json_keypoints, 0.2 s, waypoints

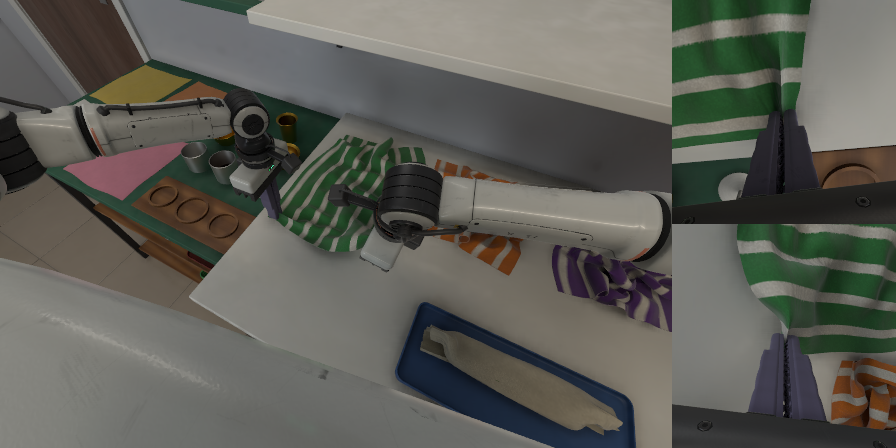R 442 25 856, 34 7 -94, 93 -20 32, 3. L 482 285 804, 0 0 -100, -99 12 0, 3. Base. Head 18 55. Camera 138 22 1335, 55 18 -82, 31 -95 0
{"right": {"points": [400.9, 17.2, 968.8, 431.3, 27.5, 852.6, 452.2, 23.0, 859.9]}, "left": {"points": [481.3, 285.9, 923.6, 470.4, 286.7, 803.6, 492.8, 284.0, 803.6]}, "base": [0.0, 0.0, 0.000], "head": [0.316, 0.958]}

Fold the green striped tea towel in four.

{"right": {"points": [399.3, 15.7, 971.8, 430.9, 25.6, 856.0, 449.4, 21.6, 862.5]}, "left": {"points": [476.9, 285.5, 926.6, 469.2, 286.8, 806.4, 489.1, 284.4, 806.8]}, "base": [-0.1, 0.0, 0.000], "head": [0.315, 0.959]}
